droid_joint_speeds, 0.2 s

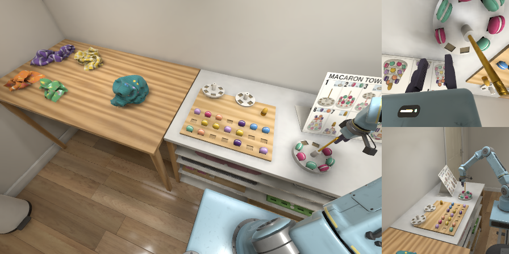R joints 47 45 29 96 -43 55 -52, 542 -257 123, 0 0 -100, -53 85 0, 36. Torso joints 535. Base. Camera 7 209 712, 54 20 -82, 34 -94 0

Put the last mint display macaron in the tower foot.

[-0.14, -0.28, 0.26, 0.13, -0.05, 0.24, -0.02, 0.50, 0.000, 0.000, 0.000, 0.00]
